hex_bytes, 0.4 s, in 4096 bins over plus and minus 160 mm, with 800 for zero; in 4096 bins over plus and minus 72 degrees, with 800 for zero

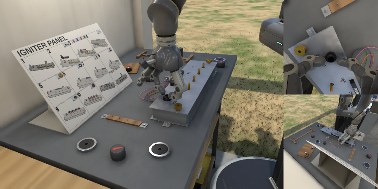R 60 364 690, 0 100 0, -56 0 83, 26, tips 0 -25 159, 30 125 157, 0 25 163, -30 124 157. Base. Camera 428, -3 46 89, 100 8 0

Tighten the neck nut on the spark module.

8018098008027F528DDAF80080C7F98008008008007F47F9800800800800800800
